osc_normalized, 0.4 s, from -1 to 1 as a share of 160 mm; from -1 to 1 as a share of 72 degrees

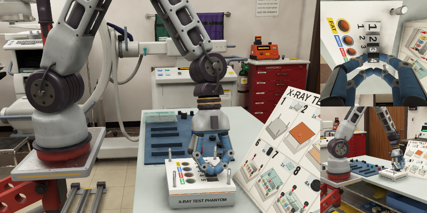R 699 -195 81, 1 -26 -96, 100 0 1, 23, tips 18 -19 146, 18 19 146, -18 6 142, -18 -7 142. Base. Camera 540 -774 405, 5 96 -26, 100 -6 -3

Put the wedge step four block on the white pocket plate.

[0.000, 0.004, -0.005, 0.000, 0.000, 0.000, 0.88, 0.000, 0.000, 0.000, 0.000, 0.000, 0.000, 0.000, 0.000, 0.000, 0.000, 0.000, 0.000, 0.000, 0.000, 0.000]
